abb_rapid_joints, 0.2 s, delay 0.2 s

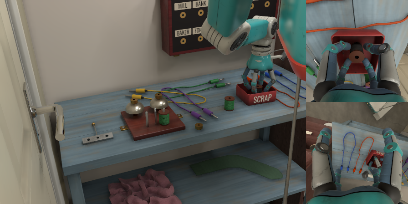R joints 58 -2 -43 57 40 -97 -37, 483 14 981, 0 0 -100, 0 100 0, 126, tips 0 -73 123, 72 0 123, 0 72 123, -72 0 123. L joints 38 13 -30 56 31 -84 97, 503 194 839, 0 0 -100, -34 -94 1, 41, tips 0 28 123, 27 0 123, 0 -27 123, -27 0 123. Torso joints 618. Base. Camera -566 302 1324, 86 22 -45, 22 -97 -5
T_ROB_R: MoveAbsJ [58.3,-1.6,-43.4,57.5,40.5,-97.0,-36.9], vmax, fine, tool0;
T_ROB_R: g_MoveTo 126.1;
T_ROB_R: Set_thumb [0.0,-72.6,123.2];
T_ROB_R: Set_index [72.4,0.0,123.3];
T_ROB_R: Set_middle [0.0,72.4,123.3];
T_ROB_R: Set_ring [-72.4,0.0,123.3];
T_ROB_L: MoveAbsJ [38.2,12.6,-30.5,55.8,30.6,-83.6,97.0], vmax, fine, tool0;
T_ROB_L: g_MoveTo 41.1;
T_ROB_L: Set_thumb [0.0,27.7,122.9];
T_ROB_L: Set_index [27.3,0.0,123.4];
T_ROB_L: Set_middle [0.0,-26.8,123.0];
T_ROB_L: Set_ring [-27.1,0.0,123.4];
Set_torso [618.2];
Set_base [0.0,0.0,0.0];

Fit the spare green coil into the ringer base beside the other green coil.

T_ROB_R: MoveAbsJ [58.2,-1.7,-43.5,57.3,40.4,-96.8,-36.9], vmax, fine, tool0;
T_ROB_L: MoveAbsJ [37.7,14.8,-31.2,61.4,32.2,-87.2,98.9], vmax, fine, tool0;
T_ROB_L: g_MoveTo 44.2;
T_ROB_L: Set_thumb [0.0,29.3,122.9];
T_ROB_L: Set_index [29.4,0.0,123.4];
T_ROB_L: Set_middle [0.0,-28.9,123.0];
T_ROB_L: Set_ring [-28.7,0.0,123.4];
Set_torso [619.7];
Set_base [-0.2,0.0,0.0];
